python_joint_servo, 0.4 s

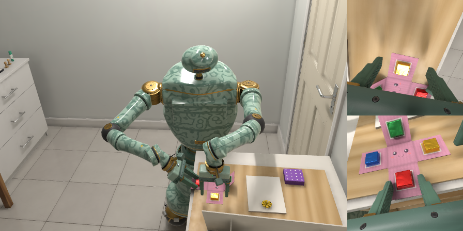R joints 92 36 -78 97 -90 58 -53, 580 -9 25, 5 78 -62, 100 -6 0, 47. L joints 110 4 -77 45 -142 125 -7, 684 71 67, 0 0 -100, -7 -100 0, 83. Torso joints 142. Base. Camera 1632 53 1005, -85 -11 -52, -9 99 -5
right.servo_j([1.606, 0.629, -1.353, 1.688, -1.577, 1.008, -0.928])
right.gripper.move(0.047)
left.servo_j([1.923, 0.069, -1.341, 0.793, -2.487, 2.180, -0.117])
left.gripper.move(0.083)
torso.move(0.142)
base.move(0.000, 0.000, 0.000)

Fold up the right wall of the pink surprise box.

right.servo_j([1.602, 0.621, -1.365, 1.678, -1.587, 1.009, -0.927])
left.servo_j([1.890, 0.078, -1.335, 0.818, -2.495, 2.143, -0.087])
left.gripper.move(0.075)
